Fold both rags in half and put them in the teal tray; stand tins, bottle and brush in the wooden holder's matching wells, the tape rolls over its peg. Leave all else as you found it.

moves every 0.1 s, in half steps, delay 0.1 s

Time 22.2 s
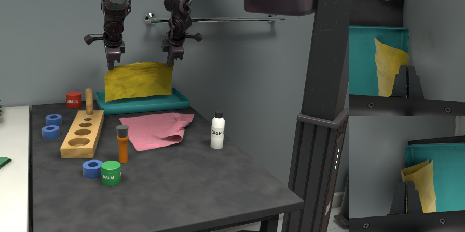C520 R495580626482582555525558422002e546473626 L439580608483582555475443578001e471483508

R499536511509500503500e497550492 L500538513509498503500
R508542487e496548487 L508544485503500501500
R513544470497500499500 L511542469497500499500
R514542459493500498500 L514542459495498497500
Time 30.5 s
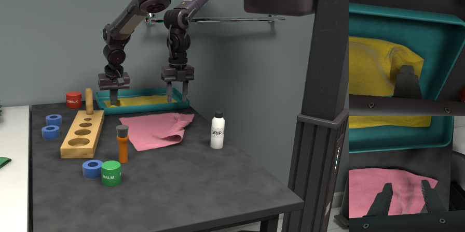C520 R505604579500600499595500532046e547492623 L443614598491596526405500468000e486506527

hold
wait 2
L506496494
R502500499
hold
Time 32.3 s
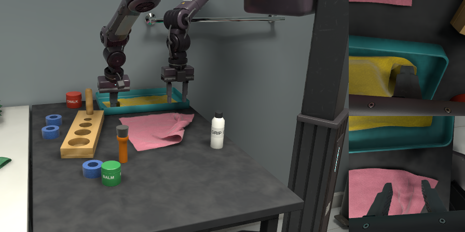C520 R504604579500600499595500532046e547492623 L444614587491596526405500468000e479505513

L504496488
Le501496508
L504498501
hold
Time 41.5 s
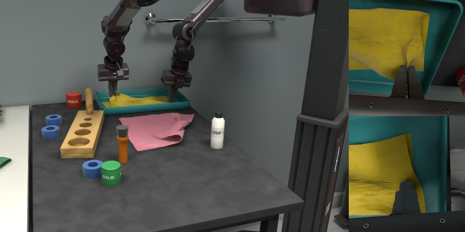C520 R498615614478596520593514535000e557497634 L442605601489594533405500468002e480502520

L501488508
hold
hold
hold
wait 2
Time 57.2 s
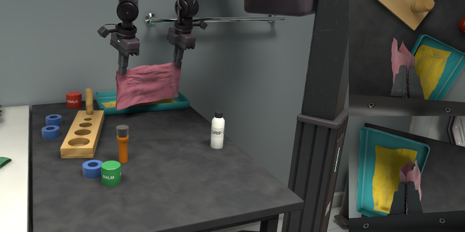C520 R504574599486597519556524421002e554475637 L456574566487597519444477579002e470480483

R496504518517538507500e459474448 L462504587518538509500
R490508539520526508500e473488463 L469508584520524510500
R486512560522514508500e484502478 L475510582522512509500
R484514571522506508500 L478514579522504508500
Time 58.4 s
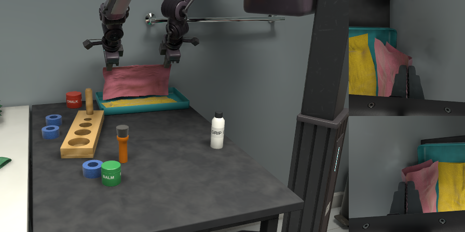C520 R493584632481577561523564426002e545476624 L437584614481578560476437574002e474495508

R514544468497500499500 L513542464496500499500
R516542461493500498500 L514540459495498497500
R516540459491500497500 L515540457492500496500
R518538458491498497500 L515538457491500497500
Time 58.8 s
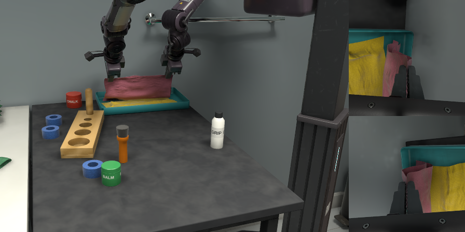C520 R495594625481579558524561425002e545488622 L439595606481579558475439575002e475500504

R518538458492500496500 L516538459491500499500
R518538458493500498500 L516536459491500499500e503506497
R516538459491500499500e508540493 L515536457491500499500e502506499
R516536459491500497500e511540494 L515536457491500497500
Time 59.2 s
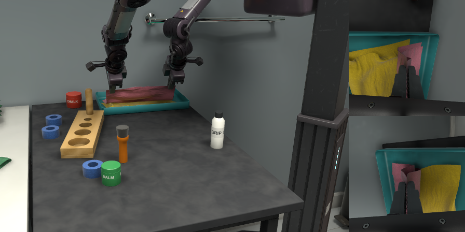C520 R498603616483583553526556421002e545495619 L442603597483583553474444579002e475501502

R518536460491500497500 L516536459492500496500
R515532463493500498500 L513532464493500498500
R513526470495500497500 L513526470494500500500
R509514482496500499500 L507514483
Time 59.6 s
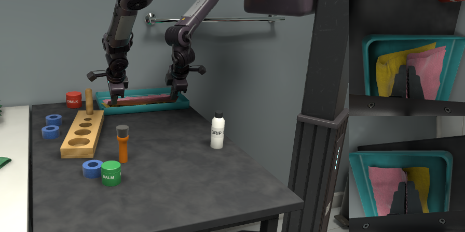C520 R501610608485586549527551418002e546500617 L445610590485586549473449582002e476503500

R505504496
hold
L503496501
hold
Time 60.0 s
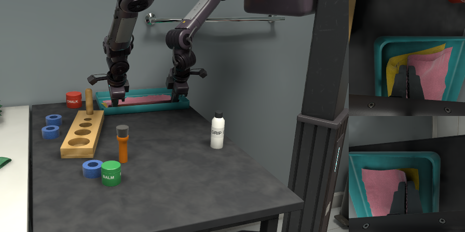C520 R502612606485587547527549417002e546501616 L446613588485587547473450583002e476503499

R503498501500500500515 L502498499500500500515
L502498499
hold
hold
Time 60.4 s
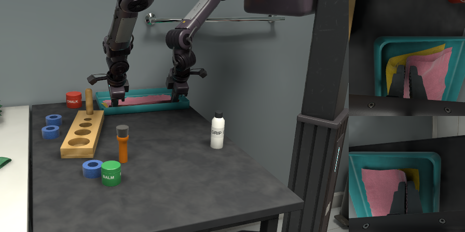C520 R502612606485587547527549417002e546501616 L445612587485587547473450582015e476503499

hold
hold
R503494497 L506494498
R506482492 L506482492
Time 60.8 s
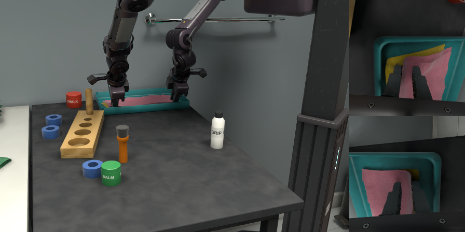C520 R502612606485587547527549417017e546501616 L445612588485587547473450583017e476503499

R508468485 L507468483
R509454478 L509454478
R509442478500500500540 L509440478500500500540
R508426485500500500540e491460510 L508424485500500500540
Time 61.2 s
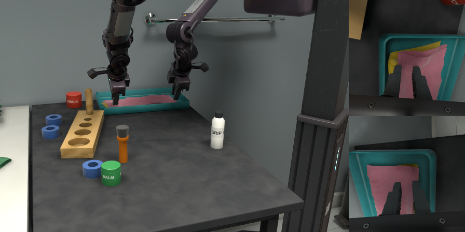C520 R503603602485587547527549417017e545497618 L447603583485587547473450582017e473498491

R504414492500500500540e485440507 L506414492500500500540
R503414497500500500540e482420502 L504412499500500500540
R504422501500500500540e484418497 L503420501499500498540
R503440501500500500532e489432491 L503440501497500499540
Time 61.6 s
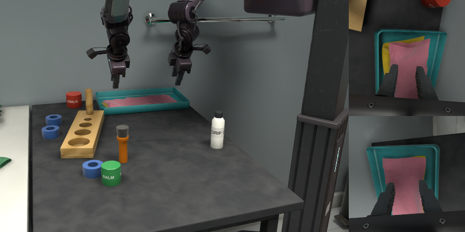C520 R503585601484587547527549417053e542481619 L447585582485587548473450582043e471488484

R503462501e493452492 L502462499498500501527
R503482501 L503480501
hold
hold
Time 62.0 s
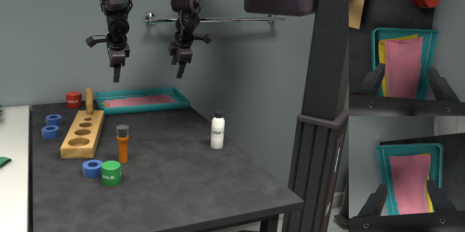C520 R503580601485587547527549417071e541474619 L447579582485587547473451583070e471486483

hold
hold
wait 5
B500500501
B500500505
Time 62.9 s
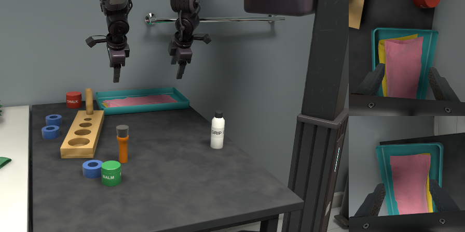C520 R503580601485587547527549417071e541474619 L447580582485587547473451583070e471486483

B500500512
B501499521
B501499529
B501499536
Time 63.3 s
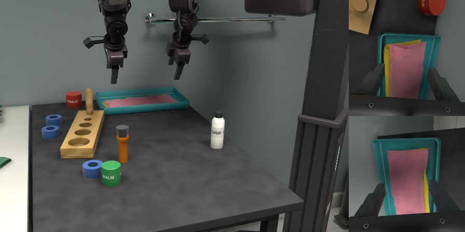C520 R500580597482587546531549419071e538474617 L445580576483587546469451581070e473486479

B501499542
B501498549
B501498555
B501498561
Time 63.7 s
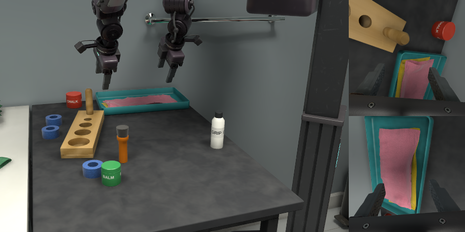C520 R491580584476587543542549424071e527474610 L440580556477587543458451576070e480486465

B502498566
B502498570
B502498574
B502498578
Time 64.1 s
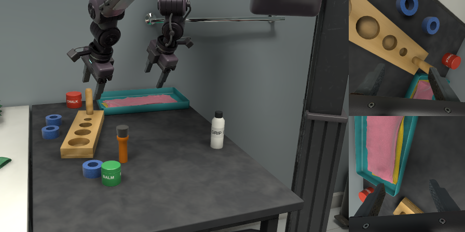C520 R482580564468587537557549434071e512474597 L437580526468587538443451566070e495486445

B502498579
B502497581
B502497582
B502498582
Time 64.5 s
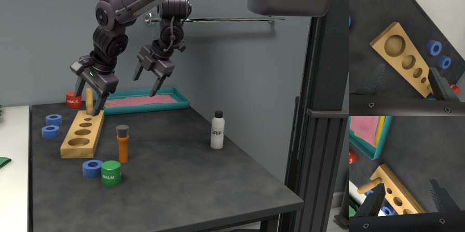C520 R477580537460587528571549450071e498474577 L443580489460587529429451550070e518486426

B502498581
B501498580
B501498577
B502498574
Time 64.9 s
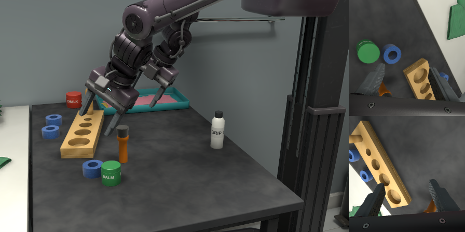C520 R478580510454587518581549469071e489474554 L457580455454587518419451531070e546486412

B502497571
B502497567
B501498561
B501499556
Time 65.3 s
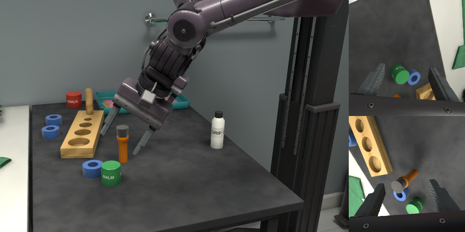C520 R484580488451587507586549487071e486474533 L475580430451587508414451513070e572486406

B501499551
B501498544
B501499537
B501499529
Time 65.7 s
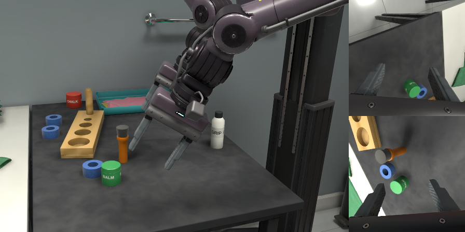C520 R492580473451587500587549500071e486474517 L492580414451587501413451500070e592486406

B501499522
B500499514
B500500506
hold
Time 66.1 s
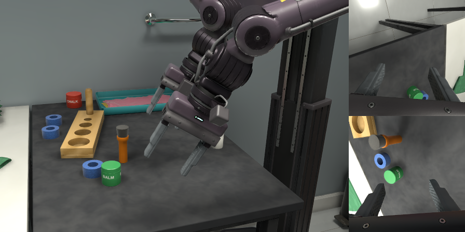C520 R495580468451587497587549505071e487474510 L498580409451587498413451495070e600486407

hold
hold
R489502516501500497510e491490505
R475504534503500497500e480486517
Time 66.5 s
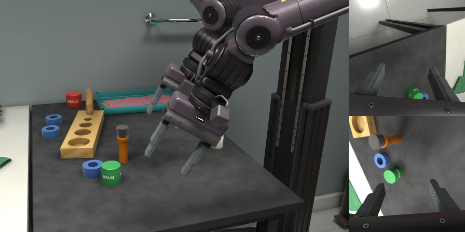C520 R495580468451587497587549505071e487474510 L498580409451587498413451495070e600486407

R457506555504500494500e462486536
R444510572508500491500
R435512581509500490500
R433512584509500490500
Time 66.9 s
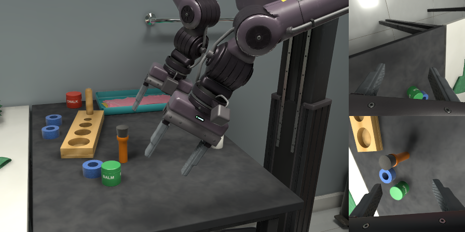C520 R482582483456590502590544508081e477470522 L498580409451587498413451495070e600486407

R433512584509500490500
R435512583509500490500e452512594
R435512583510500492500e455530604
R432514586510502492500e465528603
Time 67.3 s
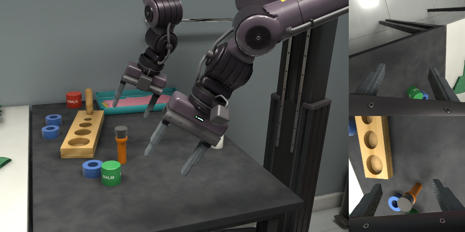C520 R470585498462592508592537510081e468470536 L498580409451587498413451495070e601486407

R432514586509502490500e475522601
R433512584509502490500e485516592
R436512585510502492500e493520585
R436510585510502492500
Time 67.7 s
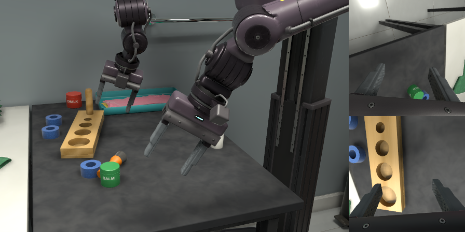C520 R454588517469594516595530512081e462475559 L498579409451587497413451495070e601486407

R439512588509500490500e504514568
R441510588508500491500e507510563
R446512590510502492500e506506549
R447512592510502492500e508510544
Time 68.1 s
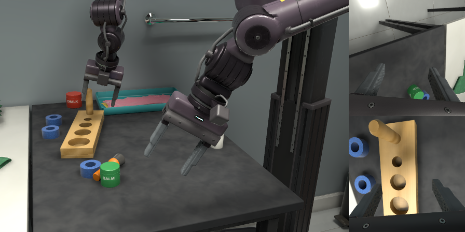C520 R440591536475594522597522513081e463478576 L498580409451587497413451495070e601486407

R448510591510502492500e510514541
R450510595510504492500
R452510594510504492500
R451510593510502492500
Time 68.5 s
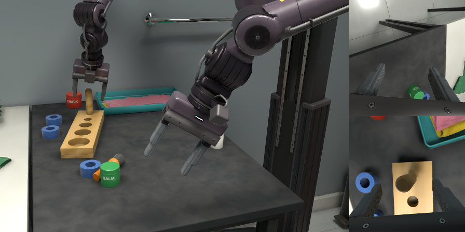C520 R427594559483593531598514512081e465480587 L498580410451587497413451495070e600486407

R451510593510502492500
R451510593510502492500
R454510594510504492500
R453508592510504492500e501532483
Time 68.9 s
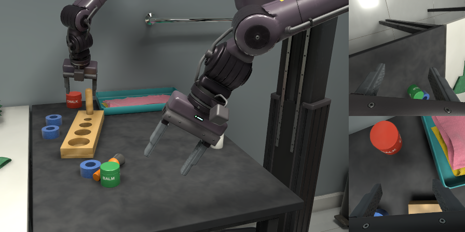C520 R417597577489592538599508511081e466482588 L498580410451587497413451495070e600486407

R454508587510504492500e502544474
R458508582508504493500e499542458
R469504563507502496500
R479500543506500498500
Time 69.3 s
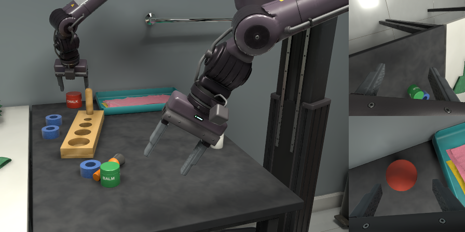C520 R406599596496590544600501508081e466489583 L498580410451587497413451495070e600486407

R492500522
hold
hold
hold
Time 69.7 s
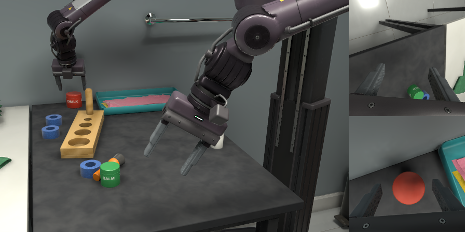C520 R404600599496589545600500509081e466493579 L498580410451587497413451495070e601486407

hold
R504494499
R506494498
R508494497
hold
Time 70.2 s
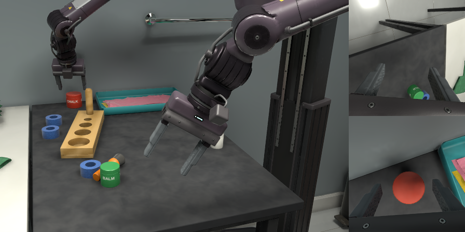C520 R404599599496589545600500508081e466493579 L498580409451587497413451495070e601486407

hold
R505508503
R508520504500502500500
R508530504
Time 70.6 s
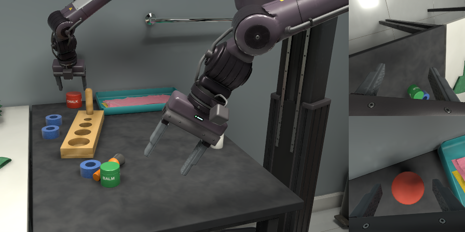C520 R405601600496589545600500508081e466493579 L498579410451587497413451495070e601486407

R505532503
R504530501
R506524500
R506512500
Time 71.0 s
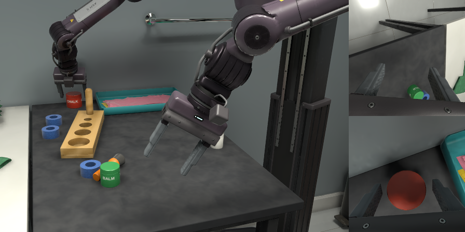C520 R405609600497589545600500507081e468503571 L498580410451587497413451495070e601486407

hold
hold
R506494500500500500473
hold
hold
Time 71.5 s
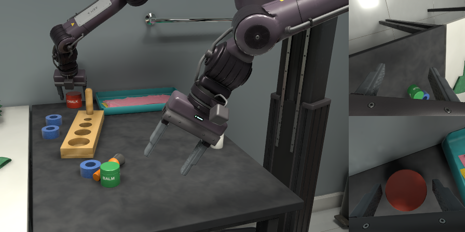C520 R405609600497589545600500508074e469505570 L498579410451587497413451495070e601486407

hold
hold
hold
R507492502
R507476502500500500493
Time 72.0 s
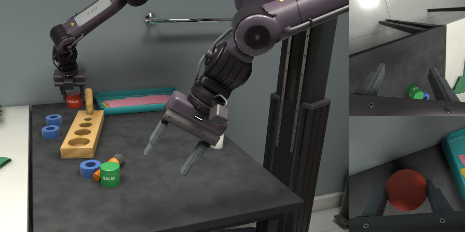C520 R405610600497589545600500508058e469504570 L498580410451587497413451495070e601486407

R506458498500500500504
R506444487498498501500
R505440471500496500500
R504456442500492500500
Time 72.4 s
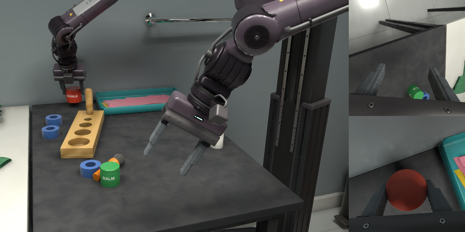C520 R405602599496589545600500508058e466495579 L498580410451587497413451495070e601486407

R505480414500488500500
R504492399500486500500
R501496392500486500500
R501498392501486502500
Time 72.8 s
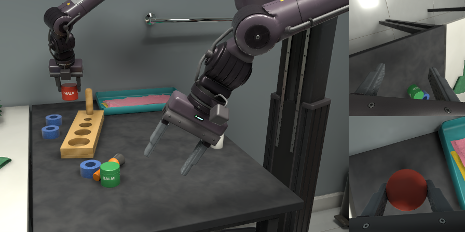C520 R405597579492589544598500518058e464491573 L498580409451587497413451495070e601486407

R507498394501486502500
R510496393500486500500
R515496394500484500500
R524498395500484500500e510506425
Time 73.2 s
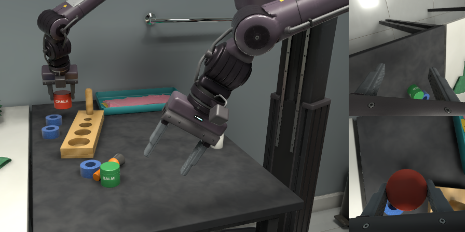C520 R405597558488589544596500527058e464492562 L498580410451587497413451495070e601486407

R531496397500486500500
R540494400500486500500
R548496406500484500500
R553498408500484500500
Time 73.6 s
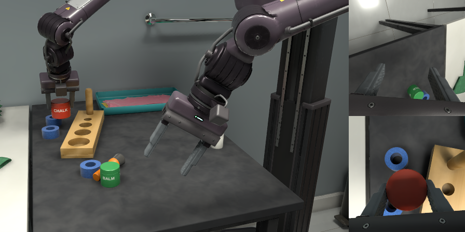C520 R411597535483589542593500538058e466492549 L498580409451587497413451495070e601486407

R558498411500486500500
R561498412500486500500
R557498413500486500500
R555498418500486500500
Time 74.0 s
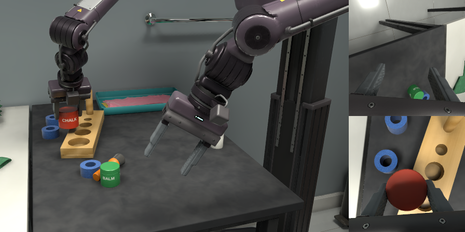C520 R423597515478589540587500548058e470493540 L498580409451587497413451495070e601486407

R548498429500488500500
R533502453498492501500
R519508475498496501500
R508506493
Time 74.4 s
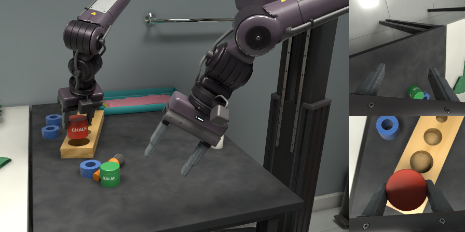C520 R433597499475589538583500556058e475495530 L498580409451587498413451495070e601486407

hold
hold
hold
hold
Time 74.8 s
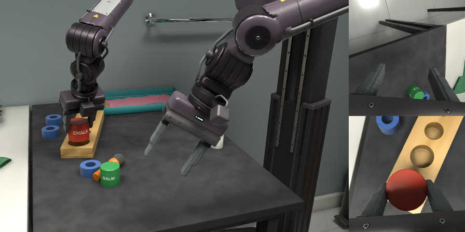C520 R434598497474589537583500556058e476496529 L498580409451587498413451495070e601486407

hold
R502498506
R501498508
hold
R501498504
hold
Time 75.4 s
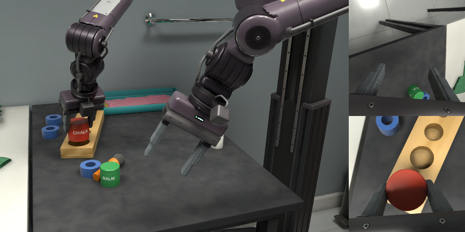C520 R434598498474589537583500556058e476496529 L498580409451587497413451495070e601486407

hold
R503506501
R504514499
R503520501
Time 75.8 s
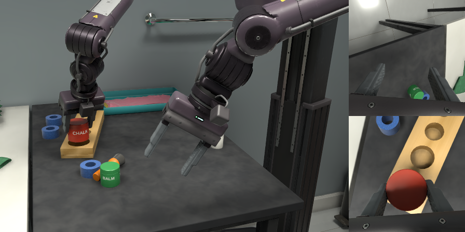C520 R434600498475589537583500556058e477497527 L498580409451587497413451495070e601486407

R503520501
R503522503
R503520503
hold
